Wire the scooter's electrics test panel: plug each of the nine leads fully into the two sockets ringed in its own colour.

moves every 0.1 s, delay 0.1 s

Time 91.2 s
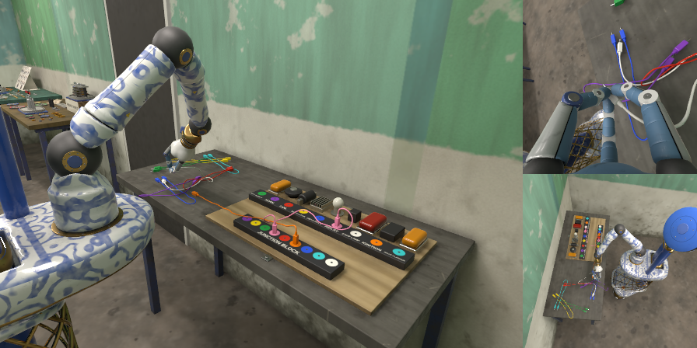C522 R417603549447574541582557502006t500492645i512504646m489504646e447499466

R507464507514489492500
R507464507514489492500
R506464509513489492500
R506464510513489492500
R506464510513489491500e496493486
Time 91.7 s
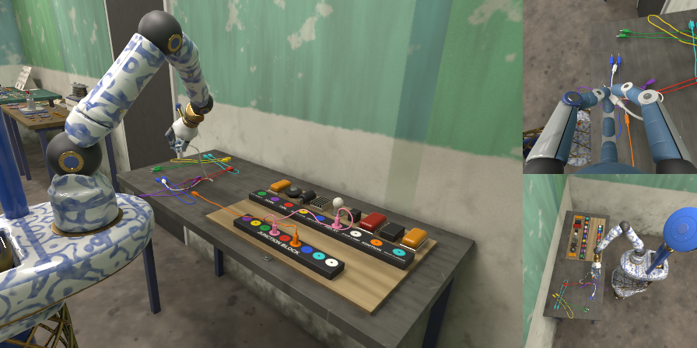C522 R421586553449571548586542529006t500492645i512504646m489504646e444493459

R507465509513490491500e497494487
R507465510513490491500
R507465511513490491500
R507465511513490490500
R507465511514490490500
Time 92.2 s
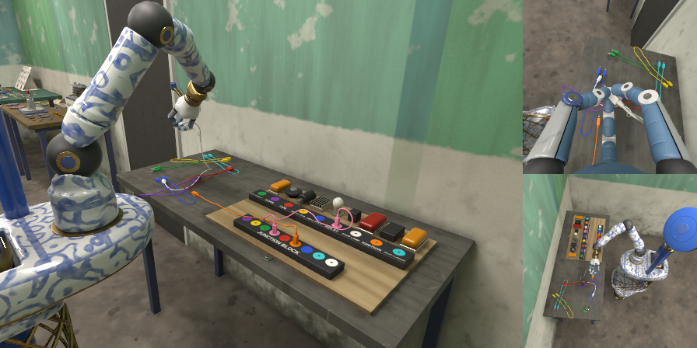C522 R425565560451568556583514555006t500492645i512504646m489504646e440489452

R506465510513490490500
R507465510513490490500
R506464510513490489500
R506464509513491489500
R505464508512491489500
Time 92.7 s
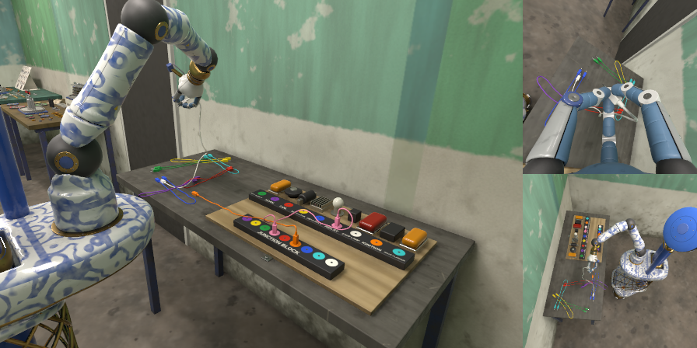C522 R428548565453563562572487568006t500492645i512504646m489504646e439487450

R505464508513491489500
R505464508513491488500
R504464507512492488500
R503463506512492488500
R504463505512492488500
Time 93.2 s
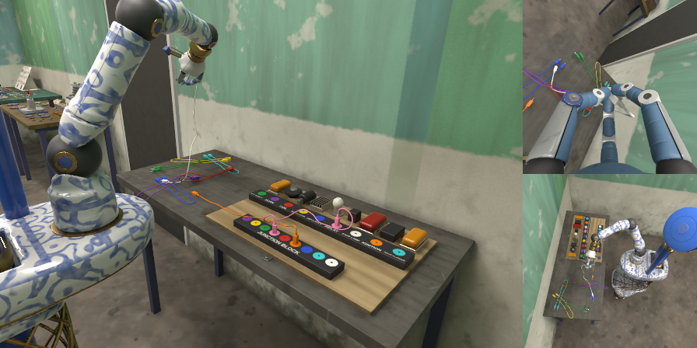C522 R430529569456559568554457572006t500492645i512504646m489504646e437486448

R504463505512492488500
R503463505512492487500e503501498
R502463504512492487500e503501498
R503463503512492487500e500500499
R501463502512492487500
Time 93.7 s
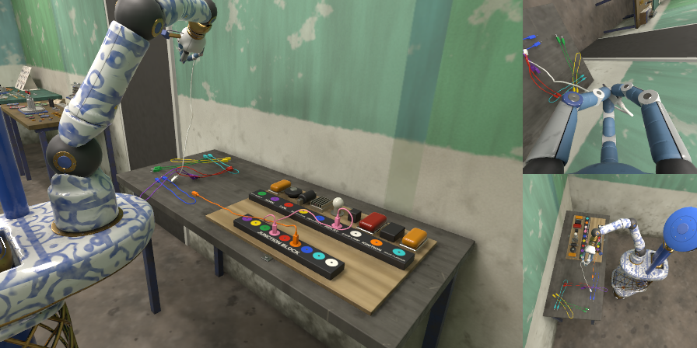C522 R432507572458553574528430566006t500492645i512504646m489504646e436485448

R501463502512493487500
R501463501512493487500
R501462500512493486500
R500463500511494486500
R499463500511494486500
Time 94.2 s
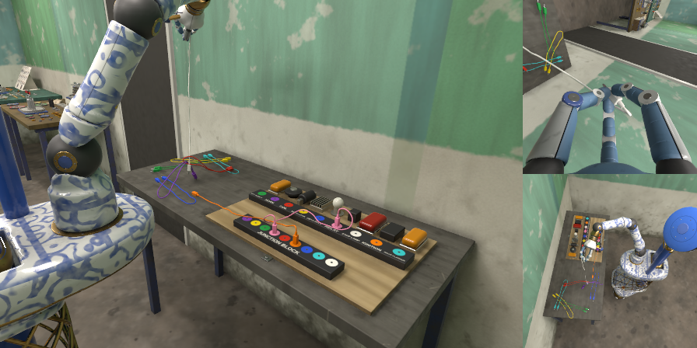C522 R432489572461547579503415552006t500492645i512504646m489504646e436485449

R499466500511494487500
R501471500509495489500
R501482500506497493500
R500493500
hold
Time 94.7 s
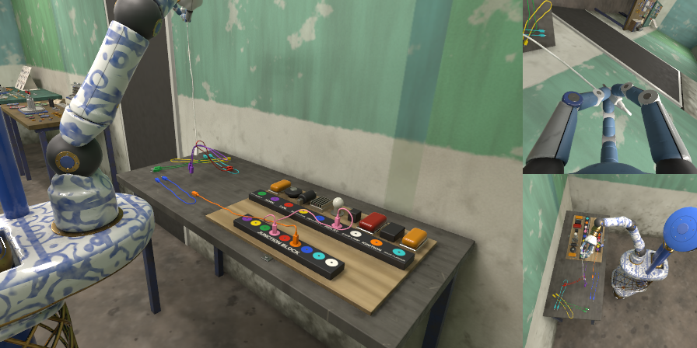C522 R432474573462542582482409538006t500492645i512504646m489504646e435485452

hold
hold
hold
hold
hold
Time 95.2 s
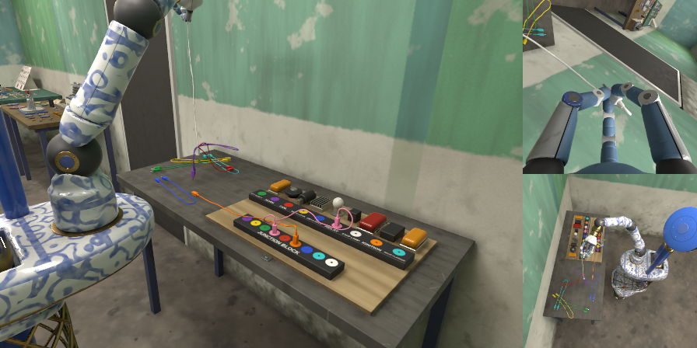C522 R432474573462542582482409538006t500492645i512504646m489504646e435485451

hold
hold
hold
hold
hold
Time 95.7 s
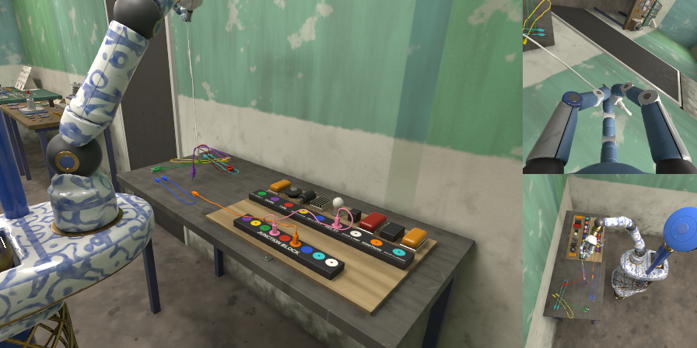C522 R432474573462542582482409538006t500492645i512504646m489504646e435485451

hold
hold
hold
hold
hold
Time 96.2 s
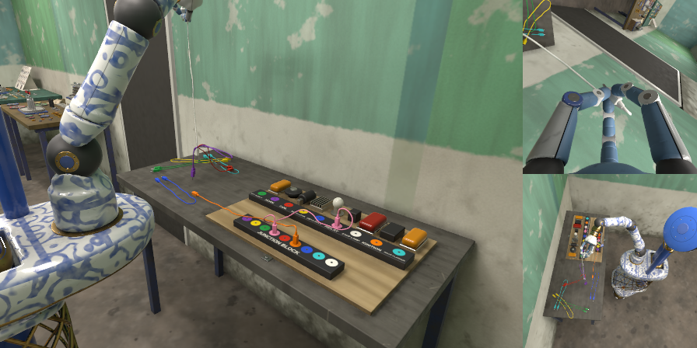C522 R432474573462542582482409538006t500492645i512504646m489504646e435485451

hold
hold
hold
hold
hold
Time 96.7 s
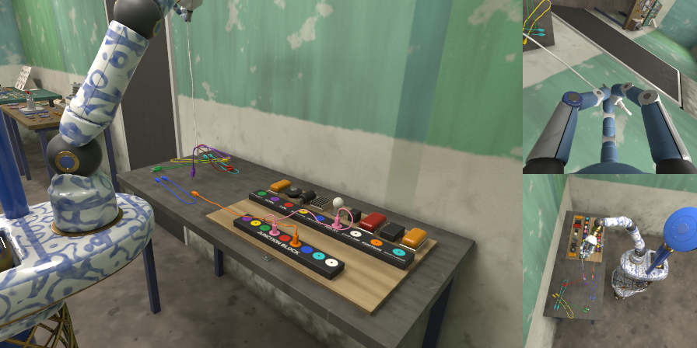C522 R432474573462542582482409538006t500492645i512504646m489504646e435485451

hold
R500505500
R500511500
R501517499499501500500
R501520499498502500500
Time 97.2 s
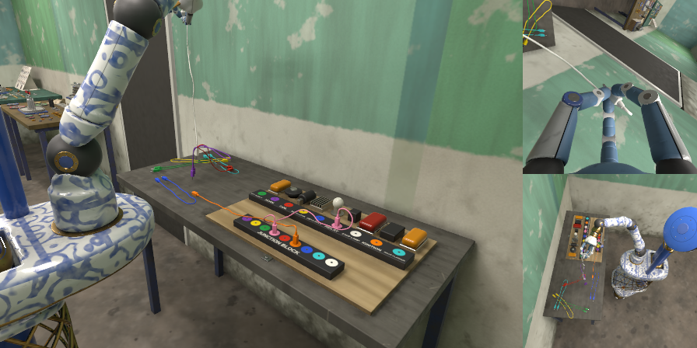C522 R432479573463542583483409539006t500492645i512504646m489504646e435485449

R501525499496503501500
R501529500495504501500
R502533500494505501500
R502536499494505501500
R501538499494506501500
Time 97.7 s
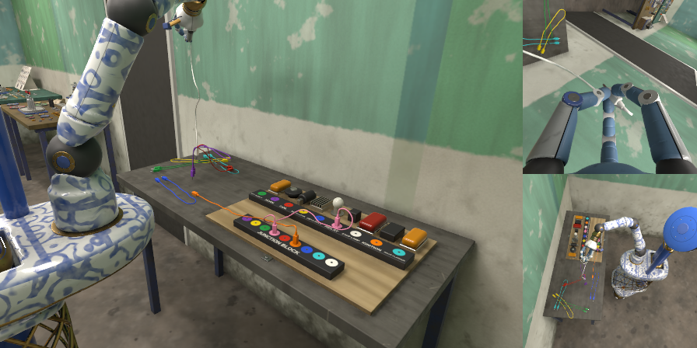C522 R433493573467548581487412546006t500492645i512504646m489504646e434483446

R501539500494506501500
R503538499493506501500
R505535496493507501500
R512524488494507501500
R519510480494507500500
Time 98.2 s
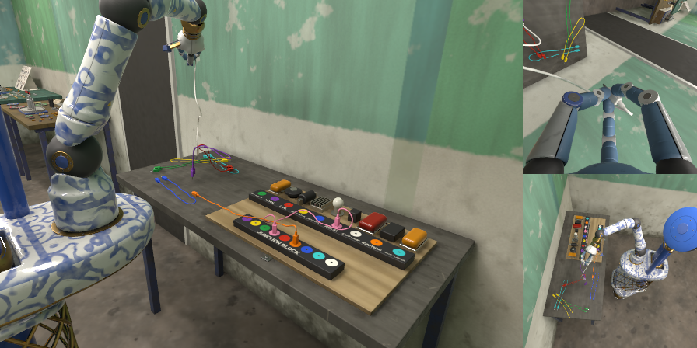C522 R435513571475556579495418557006t500492645i512504646m489504646e431482443

R523494476494507500500
R522483476495506501500e488495491
R519479479495506501500e490496493
R518480481496506500500e491497496
R515483484497504500500e493498497
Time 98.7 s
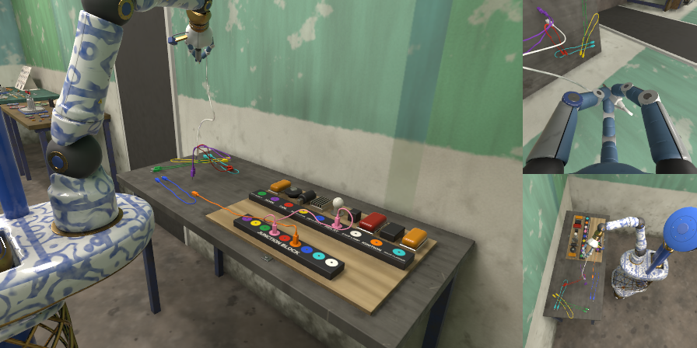C522 R447508559484563576503424564006t500492645i512504646m489504646e425479438

R512486486498502500500
R511489489499501500500
R508491491
R504495495
hold
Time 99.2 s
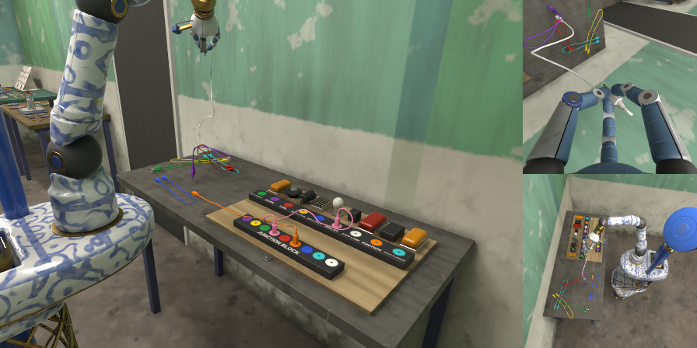C522 R453502553487565575505425566006t500492645i512504646m489504646e423478437

hold
hold
hold
hold
hold
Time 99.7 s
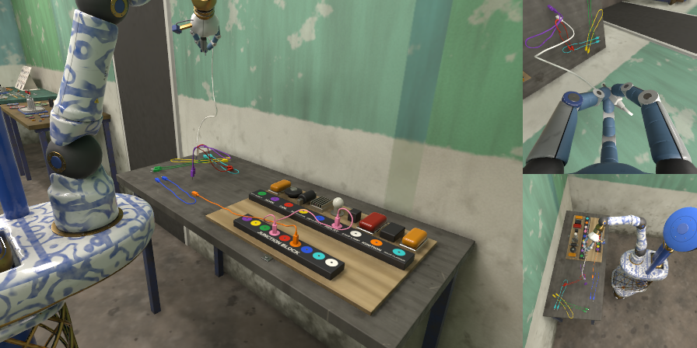C522 R453502553487565575505425566006t500492645i512504646m489504646e423478436

hold
hold
hold
hold
hold
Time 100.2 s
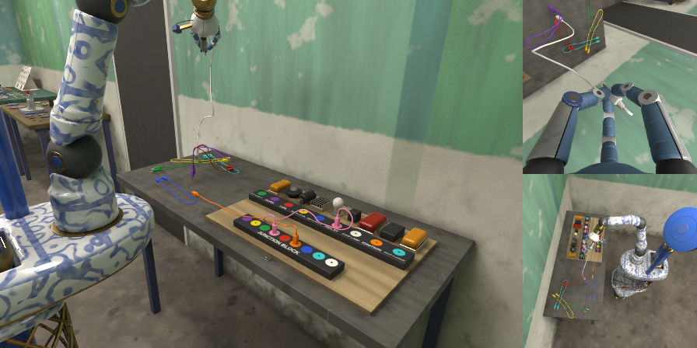C522 R453502553487565575505425566006t500492645i512504646m489504646e423478436

hold
hold
hold
R505507497
R510515493499501500500
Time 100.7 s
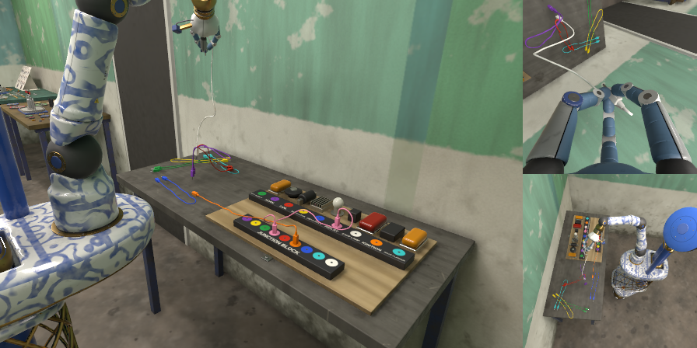C522 R454503553487565575505425566006t500492645i512504646m489504646e424479436

R514522490498503500500
R516527488496506500500
R519533485495509501500
R523538482494511501500
R525542480494512500500
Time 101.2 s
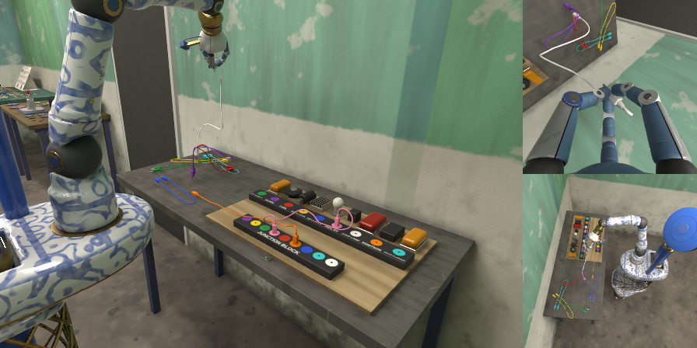C522 R462517547494569572512429569006t500492645i512504646m489504646e422478434

R526544480494513499500
R526544480494513499500
R527543478494513500500
R528542476495513499500
R529540474496514499500
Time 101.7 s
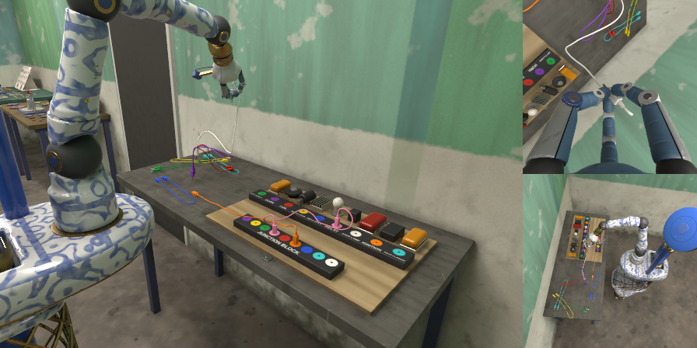C522 R477541536510576564529436571006t500492645i512504646m489504646e421478433

R530537472496514499500
R531535470496514498500
R531533468497514498500
R531530466498514498500
R532528464498514497500
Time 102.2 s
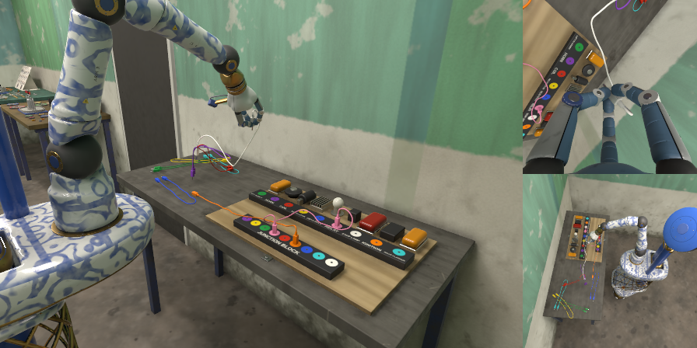C522 R496561518528579555546439564006t500492645i512504646m489504646e425479432

R532525463498514497500
R531522464499514497500
R530520464499513497500
R527518467499512497500
R525517470500510497500
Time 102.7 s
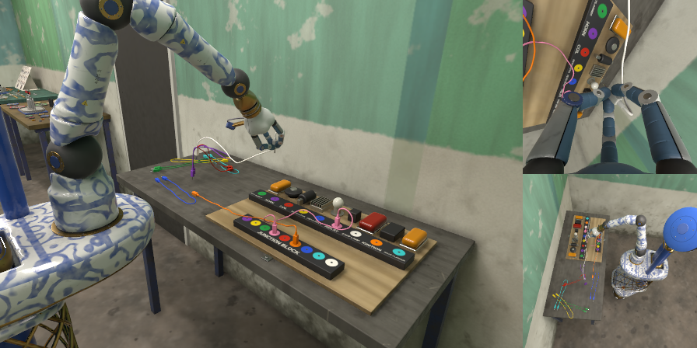C522 R511572500543578546556437554006t500492645i512504646m489504646e428481430

R523515473500509497500
R521514475500509497500
R517512479500508497500
R515511481501507498500
R513509483
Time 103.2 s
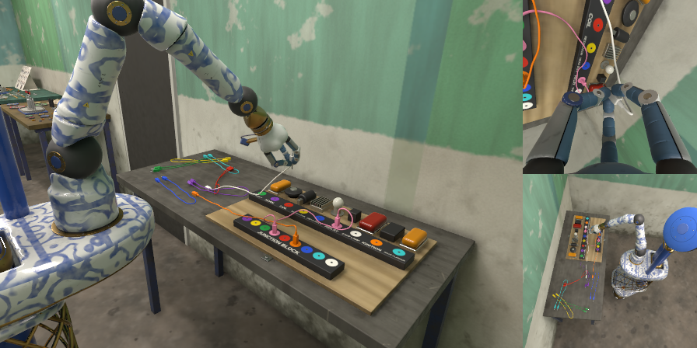C522 R523580486554575539561434543006t500492645i512504646m489504646e435484429

R512507486500502499500
R509506489
R507504492
R504502496500501500500
hold
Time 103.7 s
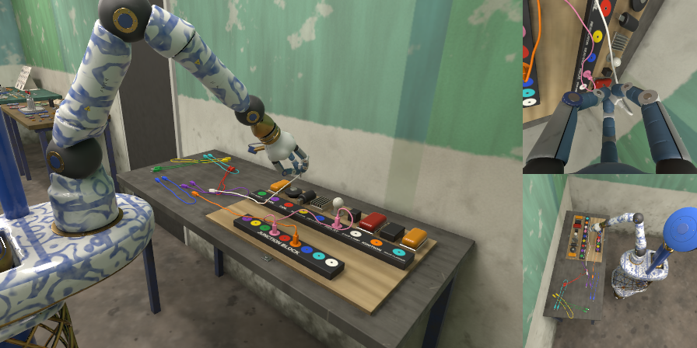C522 R528583481555574538561433542006t500492645i512504646m489504646e438486426

hold
hold
hold
hold
hold
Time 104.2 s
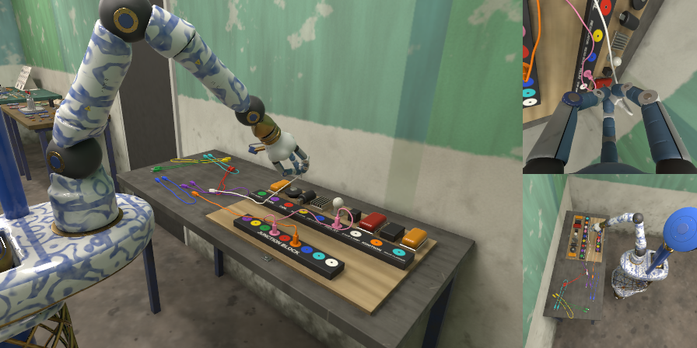C522 R528583481555574538561433542006t500492645i512504646m489504646e438486426

hold
hold
hold
hold
R509503497
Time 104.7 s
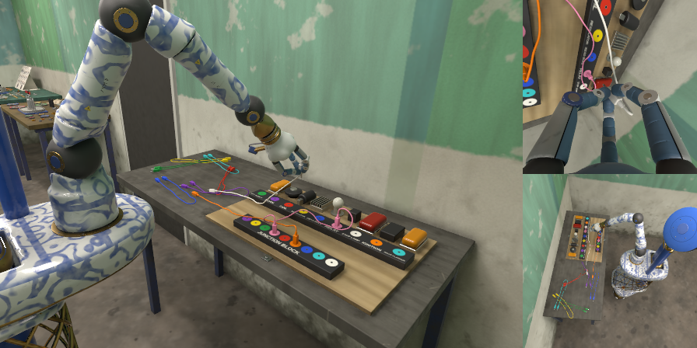C522 R528583481555574538561433542006t500492645i512504646m489504646e438486426

R519507495
R529511492
R534513491
R540516489
R544520487
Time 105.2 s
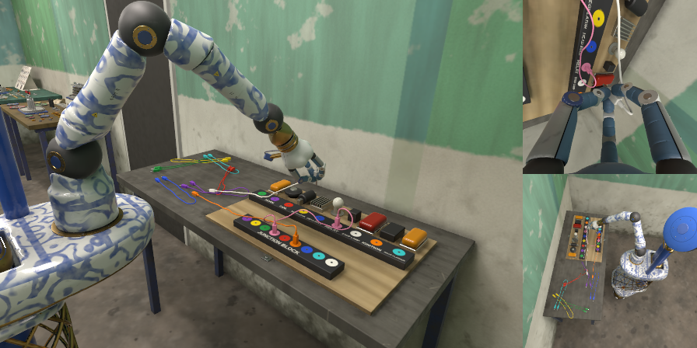C522 R541588478555575538562433542006t500492645i512504646m489504646e447492424

R544525486
R542529484
R537532484499500499500
R530534485
R520532487
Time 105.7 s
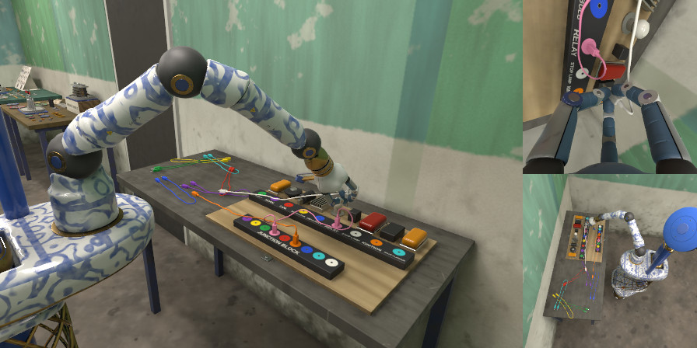C522 R564605470555575538561434543006t500492645i512504646m489504646e466515420

R513528488
R509521491
R506516494
R503509497
hold
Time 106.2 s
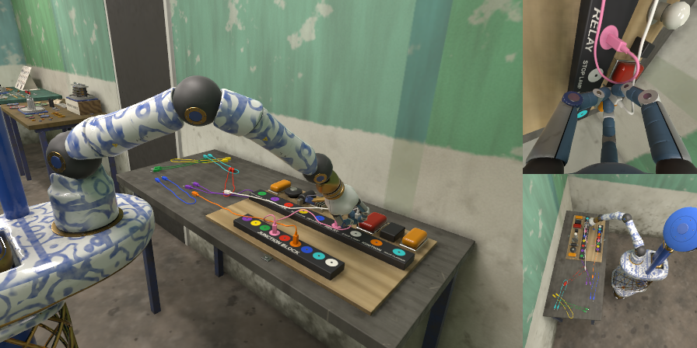C522 R569615466555575538561433542006t500492645i512504646m489504646e470524418

hold
hold
hold
R500505500502500503500
R500509500504500506500
R500510500
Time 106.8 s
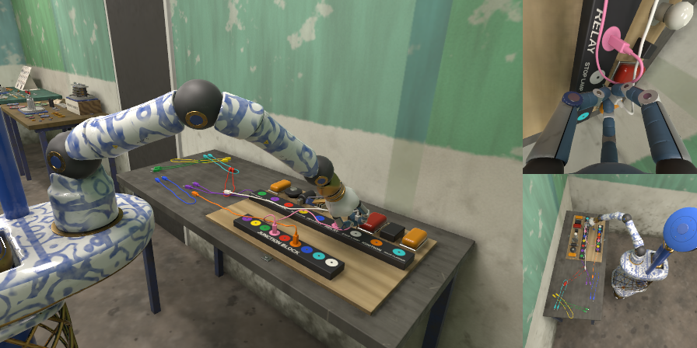C522 R569617466552576540564435541006t500492645i512504646m489504646e472528416

R500508500501500502500
R499506500
R500505500
R500506500
R500506500
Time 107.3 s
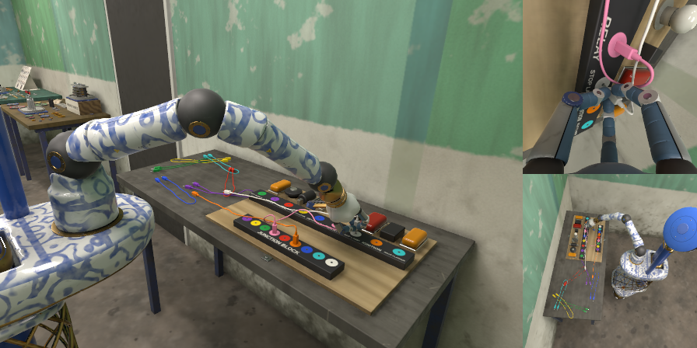C522 R569621466551576540565435540006t500492645i512504646m489504646e473530416

R500505500
hold
hold
hold
R500504500t500512493i480491487m520490487
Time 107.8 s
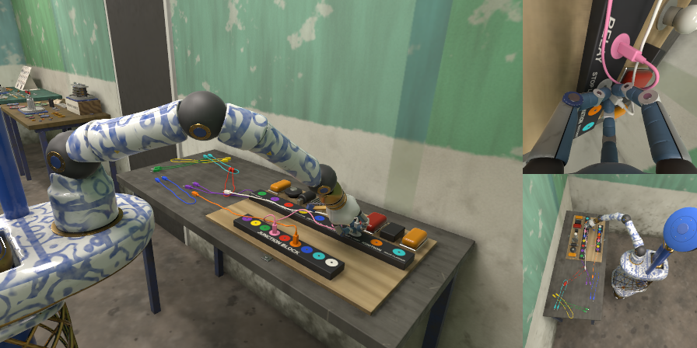C522 R569622466551576540565435540005t500493645i512504646m489504646e473531416

R500507500t500513492i478490486m521490486
R500509501
R500510501499500501500m522489486
R501511502498500502500t500513492i478489485m522489485
R501512502i477488484m523488484
